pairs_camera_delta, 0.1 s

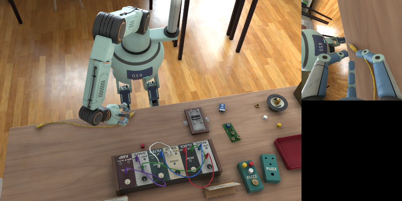R -128 66 1367, 45 4 89, -50 84 21, 26, tips 0 -21 147, 18 11 147, -19 10 147. Base. Camera 1199, 1 -60 -80

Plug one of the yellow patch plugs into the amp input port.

position x=+2 y=+4 z=+7 rotation rx=-0.4 ry=+0.0 rz=+0.1 thumb thumb_x=+0 thumb_y=+0 thumb_z=+0 index index_x=+1 index_y=+0 index_z=-1 middle middle_x=+0 middle_y=+0 middle_z=+0 | base forward=+0 left=+0 turn_left=+0.0
